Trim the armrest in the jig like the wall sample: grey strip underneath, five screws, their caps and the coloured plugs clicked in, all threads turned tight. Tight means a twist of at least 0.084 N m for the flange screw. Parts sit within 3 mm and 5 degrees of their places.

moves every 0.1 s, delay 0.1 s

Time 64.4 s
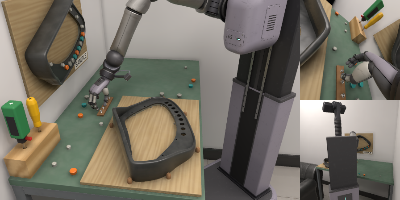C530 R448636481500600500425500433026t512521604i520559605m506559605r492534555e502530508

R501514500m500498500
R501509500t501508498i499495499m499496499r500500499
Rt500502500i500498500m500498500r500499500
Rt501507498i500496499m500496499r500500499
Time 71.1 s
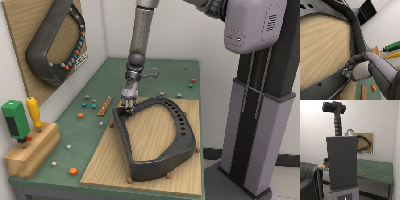C530 R480636473500600500466500406012t512528605i520552605m506552605r492534553e507522501

R501493500
R500487500r500500501
R493475503500503500500
R485467507500507500500
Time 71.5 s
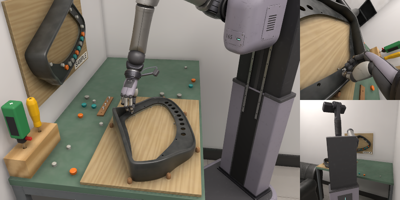C530 R480634473500600500466500406013t512527604i520552605m506552605r492534555e507520502

R475473513500511500500
R468485517500514500500
R463498520500517500500
R460505520500519500500
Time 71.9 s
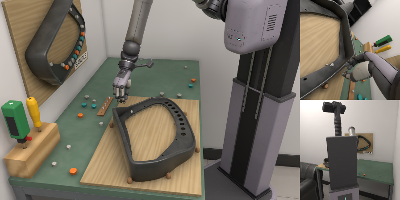C530 R472626477500600500454500411013t512527604i520552605m506552605r492534555e508514507

R458509521500521500500
R458511521500521501500
R463513519500519501500
R470514516500516501500
